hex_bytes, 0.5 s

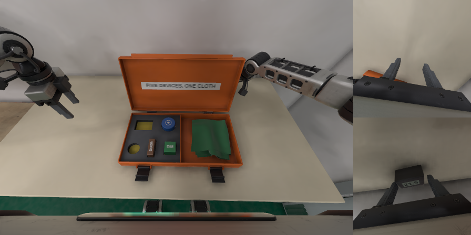R 266 430 537, -9 83 55, -99 0 -15, 78. L -363 344 293, 0 100 0, -17 0 98, 59. Base. Head 0 54. Camera 466, 0 81 59, 100 0 0

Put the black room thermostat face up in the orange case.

7B57FB79380080080082A800800800800800800779800800800800800
